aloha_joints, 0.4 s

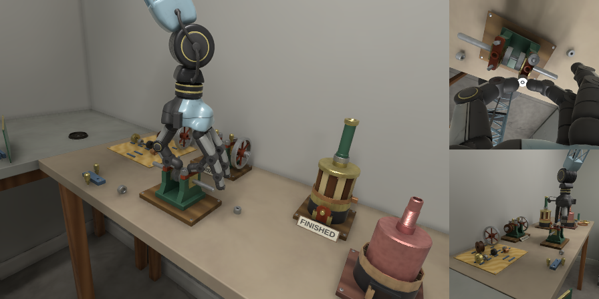R joints -7 30 -32 125 30 33 32, 550 -175 978, 0 1 -100, 18 -98 -1, 11, tips 0 -21 158, 30 95 176, 0 14 161, -30 96 176. Torso joints 568. Base. Camera 68 -464 1253, 87 35 -36, 40 -91 9
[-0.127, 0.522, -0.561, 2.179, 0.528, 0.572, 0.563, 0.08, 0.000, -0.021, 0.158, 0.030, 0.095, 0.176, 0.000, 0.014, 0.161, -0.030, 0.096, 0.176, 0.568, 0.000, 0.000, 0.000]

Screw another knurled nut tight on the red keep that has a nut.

[-0.295, 0.590, -0.768, 2.183, 0.716, 0.631, 1.224, 0.00, 0.000, -0.015, 0.155, 0.030, 0.095, 0.176, 0.000, 0.006, 0.156, -0.030, 0.095, 0.176, 0.568, 0.000, 0.000, 0.000]
